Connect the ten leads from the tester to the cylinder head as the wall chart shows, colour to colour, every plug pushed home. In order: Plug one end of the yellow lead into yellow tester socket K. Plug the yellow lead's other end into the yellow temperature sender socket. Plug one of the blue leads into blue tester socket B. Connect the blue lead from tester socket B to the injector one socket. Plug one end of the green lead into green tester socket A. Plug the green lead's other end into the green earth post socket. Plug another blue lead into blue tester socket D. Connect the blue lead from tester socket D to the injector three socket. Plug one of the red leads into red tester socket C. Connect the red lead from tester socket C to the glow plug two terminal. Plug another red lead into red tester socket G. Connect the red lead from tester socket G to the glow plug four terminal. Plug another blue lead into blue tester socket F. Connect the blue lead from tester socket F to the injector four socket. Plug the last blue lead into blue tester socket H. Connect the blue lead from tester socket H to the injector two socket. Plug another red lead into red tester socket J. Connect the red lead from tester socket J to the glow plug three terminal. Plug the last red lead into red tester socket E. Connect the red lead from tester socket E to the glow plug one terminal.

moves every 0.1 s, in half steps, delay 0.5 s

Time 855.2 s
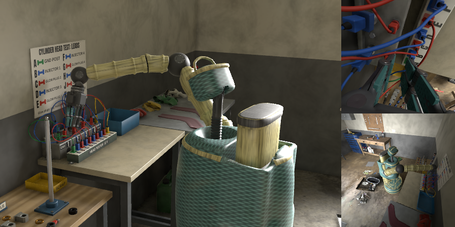C516 R388651724487594470593501463023e511585763

R532432486544500520500
R550458477546500522500
R563484479549500523500e597436427
R567508479549500523500e595450442
R565530480549502523540e581466460
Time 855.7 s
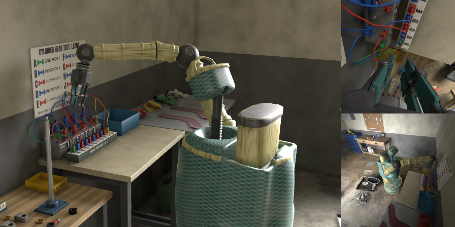C516 R396620717482596480592510463023e524570751

R558548486548502521540e562476468
R552558487548500521540e547480464
R547562489549500523540e533482459
R547562489549500523540e518484456
R545562491546502522535e502488456
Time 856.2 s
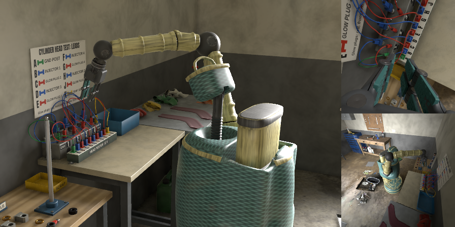C516 R412617711461589523586544475024e548555735

R545564491546502522500e483492457
R543562491546500522500e463498460
R543562490548500521500e439502459
R541564490548502521500e413510457
R539570491546502522500e384524464
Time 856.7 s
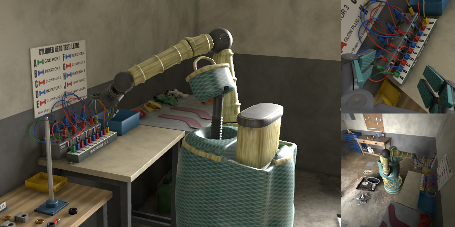C516 R424632709446564555575566498106e556551727

R537578491542502521500e357544481
R529564493532502515500e374546492
R514532497516502506500e433528494
R504506499505502503500
hold
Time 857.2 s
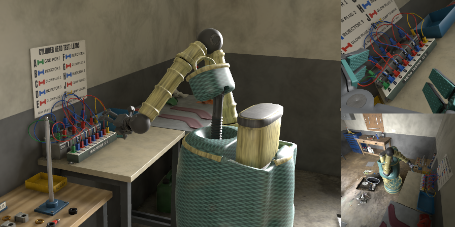C516 R436649706436522574560575529112e544551716

hold
hold
hold
hold
hold
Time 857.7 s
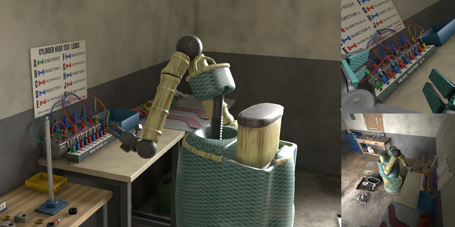C516 R441660705435502576552574543112e521559713

hold
hold
hold
hold
hold
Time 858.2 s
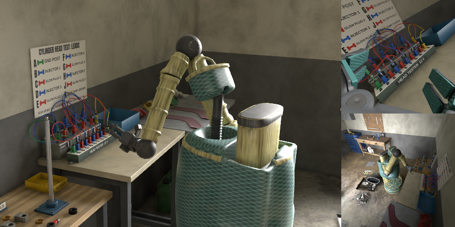C516 R441660705435502576553574543112e521559713

hold
hold
hold
hold
hold
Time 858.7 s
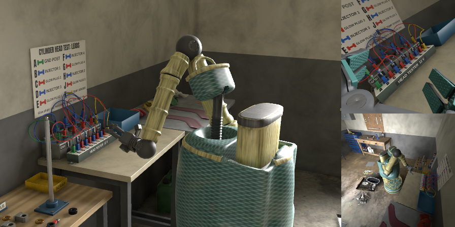C516 R441660705436502576553574543112e521559713

done
